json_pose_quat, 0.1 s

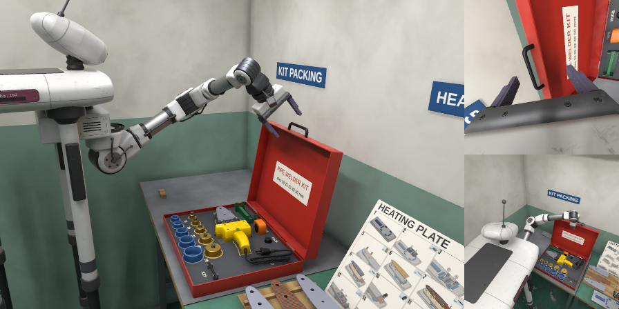R 747 -352 419, 65 -11 -75, -74 13 -66, 95. Base. Camera -6 -1250 676, 49 82 -30, 86 -51 1
{"arm": {"position": [0.747, -0.352, 0.419], "rotation": [0.227, -0.602, 0.717, -0.267], "gripper": 0.095}, "base": [0.000, 0.000, 0.000]}

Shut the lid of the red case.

{"arm": {"position": [0.769, -0.351, 0.430], "rotation": [0.224, -0.603, 0.718, -0.267]}}
